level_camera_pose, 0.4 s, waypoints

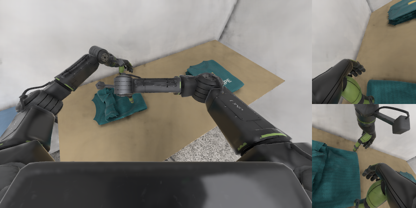R -126 466 356, -3 100 2, 5 -2 100, 66, tips 15 7 124, 21 87 125, 4 87 125, -13 88 122, -28 89 109. L -189 476 532, 5 100 -1, -45 2 -89, 69, tips 15 -5 124, 21 -89 126, 4 -89 126, -13 -90 121, -27 -89 109. Base. Head 0 57. Camera 600, 0 84 54, 100 0 0
R468617339497600502505498600066t500500500i500500500m500500500r500500500l500500500 L453619383505600499455502411069t500500500i500500500m500500500r500500500l500500500 B500500500 E500500

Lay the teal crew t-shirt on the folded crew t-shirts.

R477626343488599499550507586065t500501500i500499500m500499500r500499500l500501500 L451629384498599490425491434074t500503500i500498500m500498500r500498500l499496499
